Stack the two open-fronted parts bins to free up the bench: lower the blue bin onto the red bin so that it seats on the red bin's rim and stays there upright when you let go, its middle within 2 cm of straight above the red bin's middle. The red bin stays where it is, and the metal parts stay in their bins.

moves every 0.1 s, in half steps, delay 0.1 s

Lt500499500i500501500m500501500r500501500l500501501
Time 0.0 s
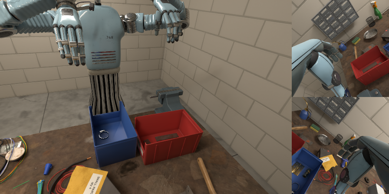C533 R444544386500600500537500407108t516523626i525655627m507655627r489656622l472656603e360527414 L521532428500600500463500593108t516477626i525345627m506345627r489344622l472344603e555522510

L498502499500502500500t500492502i500512500m500512500r500512500l500507503
L495506496498504499500t500490502l500509503
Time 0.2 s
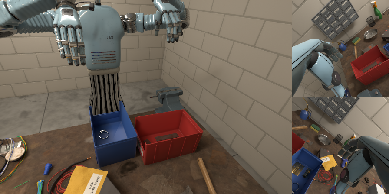C533 R444544386500600500537500407108t516523626i525655627m507655627r489656622l472656603e360527414 L521532428500600500463500593108t516476626i525346627m506346627r489345622l472345604e555522510

L490514490497510498500t500489500i500512500m500512500r500512500l500511501
L486522482495516496500t500489499i500512500m500512500r500512500l500511499
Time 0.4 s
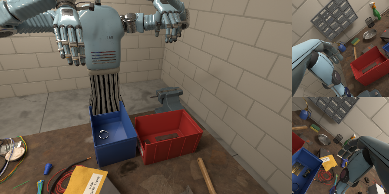C533 R444544386500600500537500407108t516523626i525655627m507655627r489656622l472656603e360527414 L520533427501600499465501594097t516469628i525356627m506356627r489355622l472353607e555523510

L482530477494522495500t500490499i500512500m500512500r500512500l500511499
L477538471492528494500t500492499i500512500m500512500r500512500l500511500
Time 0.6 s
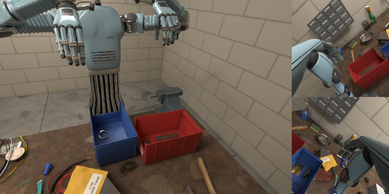C533 R444544386500600500537500407108t516523626i525655627m507655627r489656622l472656603e360527414 L518536425502600497472503596084t516465629i525364627m506363627r489363622l473361606e555525510

L474544468489530495500t500493499i500512500m500512500r500512500l500512500
L472546467489532495500t500490500i500505500m500505500r500505500l500505500
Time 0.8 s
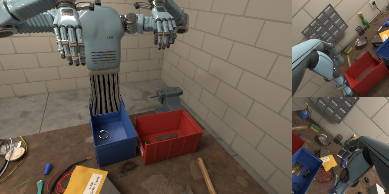C533 R444544386500600500537500407108t516523626i525655627m507655627r489656622l472656603e360527414 L516540421504600494484507598071t516458628i525371627m506371627r489370622l472368606e556529511

L473546465490534493500t500488500i500505500m500505500r500505500l500504500
L473546465490532493500t500495500i500501500m500501500
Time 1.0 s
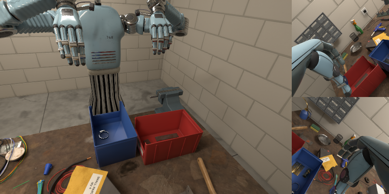C533 R444544386500600500537500407108t516523626i525655627m507655627r489656622l472656603e360527414 L512545417505599489496511599061t516453628i525375627m506375627r489375622l473372606e556533511

L472548464489532495500t500497501i500506500m500505500
L472548464489534495500t500496500i500501500m500501500
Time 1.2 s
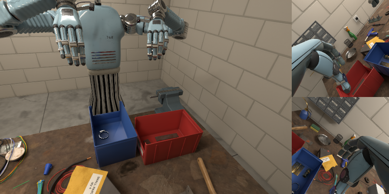C533 R444544386500600500537500407108t516523626i525655627m507655627r489656622l472656603e360527414 L509551413506599485509514599055t516448628i525377627m506376627r489377622l472374606e556538511

L473546465489534495500t500493500i500504500m500502500
L474546464490532493500t500487499i499507499m500503499
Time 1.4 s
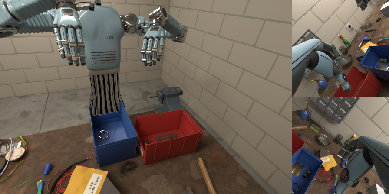C533 R444544386500600500537500407108t516523626i525655627m507655627r489656622l472656603e360527414 L506556409506598480523518596051t516446628i525379627m506378627r489377622l472374606e555544511

L474548464490532493500t500500499i500501500m500501500
L473548465489532495500i500496500m500499500
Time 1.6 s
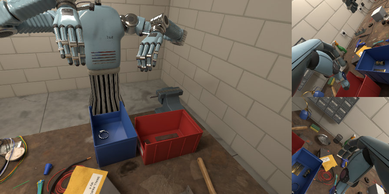C533 R444544386500600500537500407108t516523626i525655627m507655627r489656622l472656603e360527414 L503561405506597476535520591041t516439628i524383627m506380627r489377622l472374606e554548509

L473548465489534495500t500505500
L473548465490534493500
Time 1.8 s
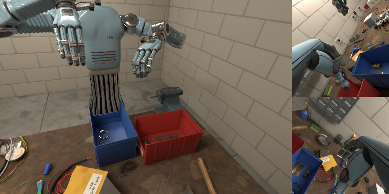C533 R444544386500600500537500407108t516523626i525655627m507655627r489656622l472656603e360527414 L500566401505596472547523585046t516442627i525380627m506379627r489377622l472374606e553552507

L474546464490532493500
L474546464489532495500
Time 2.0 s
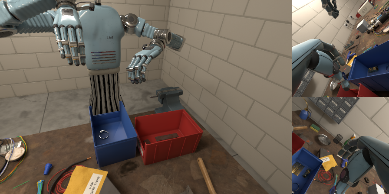C533 R444544386500600500537500407108t516523626i525655627m507655627r489656622l472656603e360527414 L497572397504595468558524578049t516444628i525378627m506378627r489377622l472374606e552555505

L474546464489532495500
L476546465490532493500
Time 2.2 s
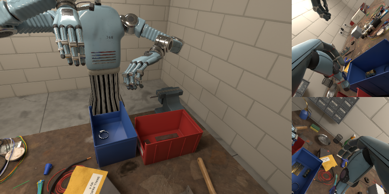C533 R444544386500600500537500407108t516523626i525655627m507655627r489656622l472656603e360527414 L494577392501593463568526569049t516444628i525378627m506378627r489377622l472374606e550559501

L476546465490532493500
L475544467490532493500
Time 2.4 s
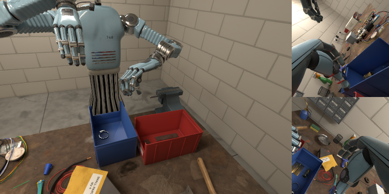C533 R444544386500600500537500407108t516523626i525655627m507655627r489656622l472656603e360527414 L491582388499592460577526559049t516444628i525378627m506378627r489377622l472374606e547563496

L477540471490528493500
L483532475492522494500
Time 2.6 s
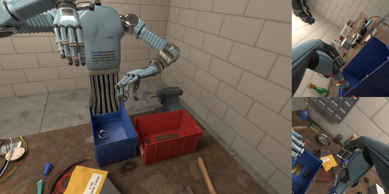C533 R444544386500600500537500407108t516523626i525655627m507655627r489656622l472656603e360527414 L488587384496590457584527548049t516444628i525378627m506378627r489377622l472374606e543567491

L487522483495516496500
L492514491497510498500
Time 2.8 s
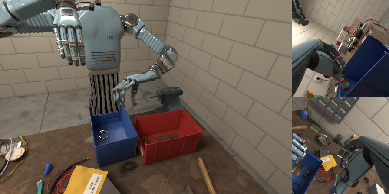C533 R444544386500600500537500407108t516523626i525655627m507655627r489656622l472656603e360527414 L486590382493589456588526540049t516444628i525378627m506378627r489377622l472374606e539570486

L496506495
L500500497498502499500
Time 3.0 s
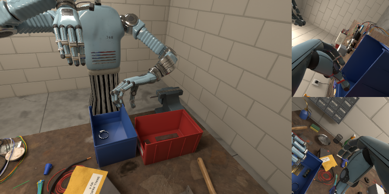C533 R444544386500600500537500407108t516523626i525655627m507655627r489656622l472656603e360527414 L485592381493589455589526537049t516444628i525378627m506378627r489377622l472374606e537571484

L500500500
hold
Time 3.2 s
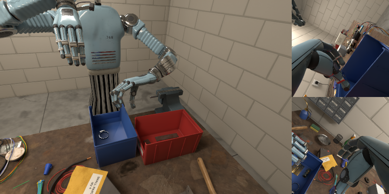C533 R444544386500600500537500407108t516523626i525655627m507655627r489656622l472656603e360527414 L485592381493589454589526536049t516444628i525378627m506378627r489377622l472374606e537571484

Lt500499500i500501500m500501500r500501500l500501500
L499506502t500488499i500512500m500512500r500512500l500512500
L500518500
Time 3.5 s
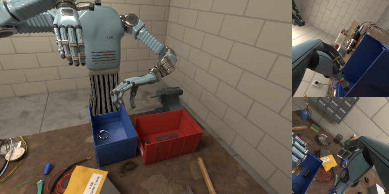C533 R444544386500600500537500407108t516523626i525655627m507655627r489656622l472656603e360527414 L485592381493589454589526536049t516444628i525378627m506378627r489377622l472374606e537571484

L500536500t500489500i500512500m500511500r500512500l500512500
L500556500t500496501i500505500r500505500l500505500
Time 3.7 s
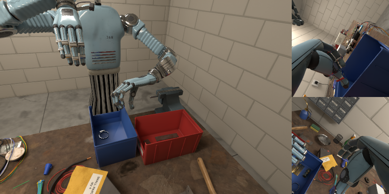C533 R444544386500600500537500407108t516523626i525655627m507655627r489656622l472656603e360527414 L485594381493589454589526536031t516435627i525387627m506387627r489386622l472383606e536572484

L503572500t500497500i500503500m500503500r500503500l500503500
L500578500501500498500t500497501i500501500m501500500
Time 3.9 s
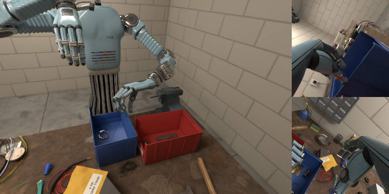C533 R444544386500600500537500407108t516523626i525655627m507655627r489656622l472656603e360527414 L485600381493589455589526536022t516431627i525392627m506391627r489391622l472388606e534575484

L500574500t500494500i500502500m500501500
L502560501t500499500i500501500
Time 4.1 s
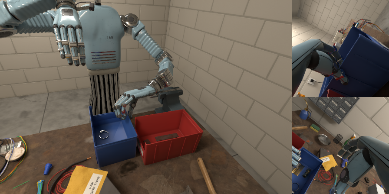C533 R444544386500600500537500407108t516523626i525655627m507655627r489656622l472656603e360527414 L485609381493589455589526536020t516429628i525392627m507392627r489392622l472389606e532579485

L502540501t500502499
L500520500t500504499i500499500
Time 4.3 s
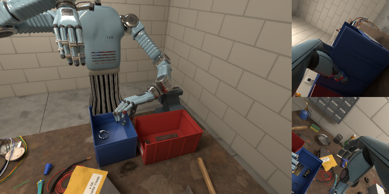C533 R444544386500600500537500407108t516523626i525655627m507655627r489656622l472656603e360527414 L486616381493589455590526536016t516426628i525393627m507393627r489392622l472389606e529582485

L499508502t500502499
Lt500501499
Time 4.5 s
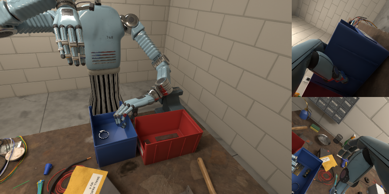C533 R444544386500600500537500407108t516523626i525655627m507655627r489656622l472656603e360527414 L486618380493589455590526536018t516428627i525393627m506393627r489392622l472389606e528583485

hold
Lt500499500i500501500m500501500r500501500l500501500
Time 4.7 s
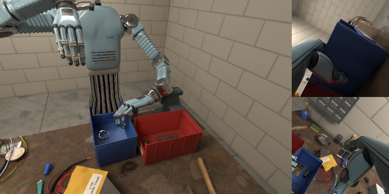C533 R444544386500600500537500407108t516523626i525655627m507655627r489656622l472656603e360527414 L485619381493589455590525537019t516429627i525393627m506393627r489392622l472389606e528583485

L500500500t500493500i500505500m500505500r500505500l500505500
hold
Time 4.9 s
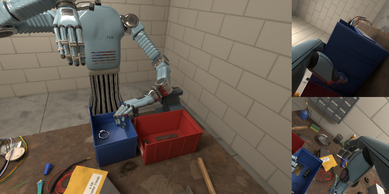C533 R444544386500600500537500407108t516523626i525655627m507655627r489656622l472656603e360527414 L486619381493589455590525537019t516429626i525393627m506393627r489392623l472389606e528583485

Lt500493499i500505500m500505500r500505500l500505500
Lt500498500i500505500m500505500r500505500l500505500
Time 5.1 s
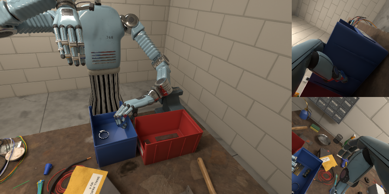C533 R444544386500600500537500407108t516523626i525655627m507655627r489656622l472656603e360527414 L486619381493589455590525537011t516424627i525396627m506397627r489395623l472393606e528583485

Lt500506501i500499500m500505500r500505500l500505500
Li500498500m500505500r500505500l500505500
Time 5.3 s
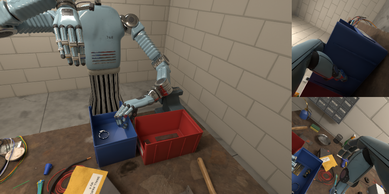C533 R444544386500600500537500407108t516523626i525655627m507655627r489656622l472656603e360527414 L486619381493589455590525537007t516423627i525399627m506399627r489398623l472395606e528583485

Lm500505500r500505500l500505500
Lt500499499i500504500m500502500r500505500l500501500
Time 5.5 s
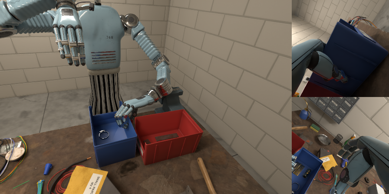C533 R444544386500600500537500407108t516523626i525655627m507655627r489656622l472656603e360527414 L485619380493589455590525537010t516427627i525398627m506403627r489401623l472398606e528583485

Lt501489495i499510498m500503499l500501500
Lt501481492i498514497m500506498l501502499
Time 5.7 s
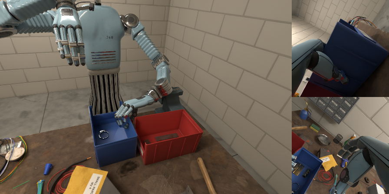C533 R444544386500600500537500407108t516523626i525655627m507655627r489656622l472656603e360527414 L485619380493589455590525536010t516429627i525398627m506405627r489404623l472400607e528583485

Lt502479491i498514496m500508498r500503499
Li499508498r500504498
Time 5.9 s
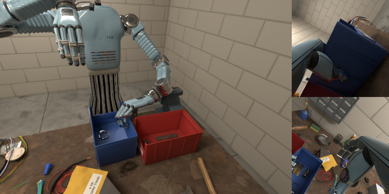C533 R444544386500600500537500407108t516523626i525655627m507655627r489656622l472656603e360527414 L486619381493589455590525536000t516423625i524406626m506406626r489404623l472400606e528583485

Li499507498m499507498l500502500
Lt502482493
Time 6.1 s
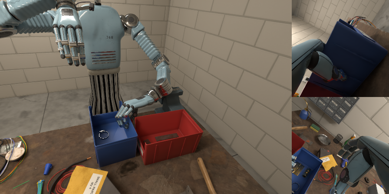C533 R444544386500600500537500407108t516523626i525655627m507655627r489656622l472656603e360527414 L485619381494589455590524536000t516422625i524408625m507407627r489405623l473400606e528583485

Lt502482492m499507497
hold
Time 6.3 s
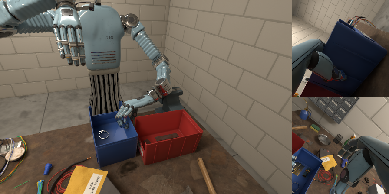C533 R444544386500600500537500407108t516523626i525655627m507655627r489656622l472656603e360527414 L485619381494589455590524536000t516422625i523408626m506407627r489405622l472401606e528583485

hold
hold
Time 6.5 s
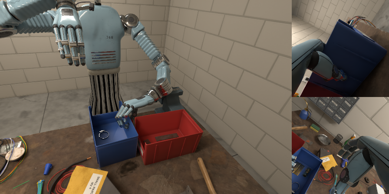C533 R444544386500600500537500407108t516523626i525655627m507655627r489656622l472656603e360527414 L486619381494589455590524536000t516421626i523408626m507407627r489405622l472401606e528582485

hold
L502496501
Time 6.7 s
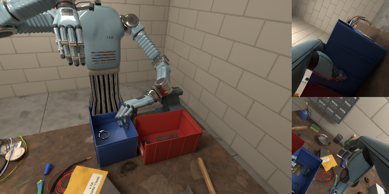C533 R444544386500600500537500407108t516523626i525655627m507655627r489656622l472656603e360527414 L486619380494589455590524536000t516421626i523408626m507407627r489405622l472401606e528582485

hold
hold
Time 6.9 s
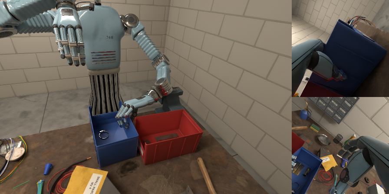C533 R444544386500600500537500407108t516523626i525655627m507655627r489656622l472656603e360527414 L486619381494589455590524537000t516421626i523408626m507407627r489405622l472401606e528582485

L499494502
L499488502e506494502
L499476502e512490501
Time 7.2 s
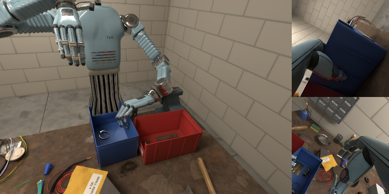C533 R444544386500600500537500407108t516523626i525655627m507655627r489656622l472656603e360527414 L486619381494589456590524537000t516421626i523408626m507407627r489405622l472401606e528582485

L499456502e514486501
L499440502e519478501
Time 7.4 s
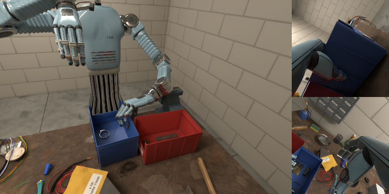C533 R444544386500600500537500407108t516523626i525655627m507655627r489656622l472656603e360527414 L486617381494590456590524537000t516421626i523408626m507407627r489405622l472401606e530581485

L500420503498500503500
L500408503
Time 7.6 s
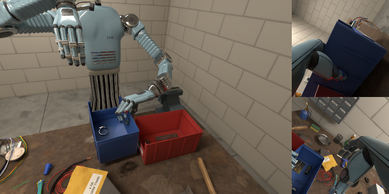C533 R444544386500600500537500407108t516523626i525655627m507655627r489656622l472656603e360527414 L486611381494590456590524537000t516421626i523408626m507407627r489405622l472401606e532578485

L500402500
L500406503
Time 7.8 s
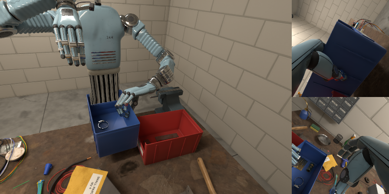C533 R444544386500600500537500407108t516523626i525655627m507655627r489656622l472656603e360527414 L486601381494590456590524537000t516421626i523408626m507407627r489405622l472401606e535574484

L500418503
L499434502
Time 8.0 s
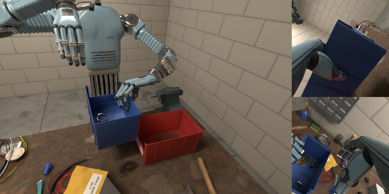C533 R444544386500600500537500407108t516523626i525655627m507655627r489656622l472656603e360527414 L486591381494590456590524537000t516421626i523408626m507407627r489405622l472401606e537570483

L500454500
L499472502
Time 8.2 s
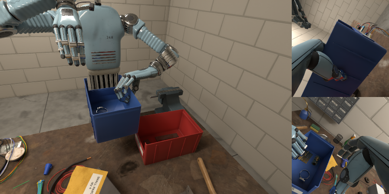C533 R444544386500600500537500407108t516523626i525655627m507655627r489656622l472656603e360527414 L486584381494590456590524537000t516421626i523408626m507407627r489405622l472401606e538566482

L500484503
L500492503496500502500e505496504
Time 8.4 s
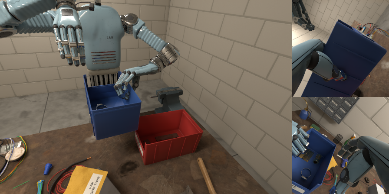C533 R444544386500600500537500407108t516523626i525655627m507655627r489656622l472656603e360527414 L486581381494590456590524537000t516421626i523408626m507407627r489405622l472401606e539565482

hold
L500498500496500502500
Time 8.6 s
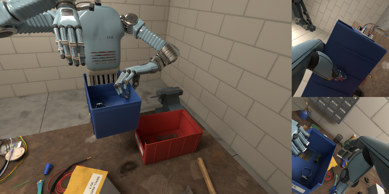C533 R444544386500600500537500407108t516523626i525655627m507655627r489656622l472656603e360527414 L486580381493589456590525537000t516421626i523408626m507407627r489405622l472401606e539564482

hold
hold
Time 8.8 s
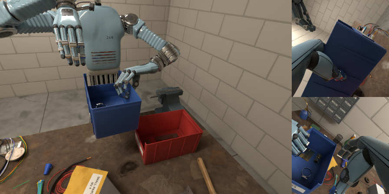C533 R444544386500600500537500407108t516523626i525655627m507655627r489656622l472656603e360527414 L486580381493589455590525537000t516421626i523408626m507407627r489405622l472401606e539564482

L502496504498496503500m499508497l499502500
L505496504498494503500
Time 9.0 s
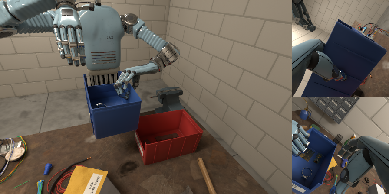C533 R444544386500600500537500407108t516523626i525655627m507655627r489656622l472656603e360527414 L486580380493589455590525537000t516421626i523408626m507407627r489405622l472401606e539564482

L508496503497488500500
L508496503497482500500r500503499l500503500
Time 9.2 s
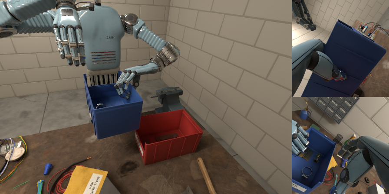C533 R444544386500600500537500407108t516523626i525655627m507655627r489656622l472656603e360527414 L487580381494589455588526539000t516421626i523408626m506407627r489405622l472402606e540564483

L514496505499476502500
L516494505499472502500
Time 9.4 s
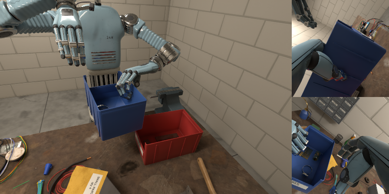C533 R444544386500600500537500407108t516523626i525655627m507655627r489656622l472656603e360527414 L488581381498589455586525545000t516421626i523408626m506407627r489405622l471402607e541564485

L521496505497468500500r500503499l500503499
L521496505496466502500
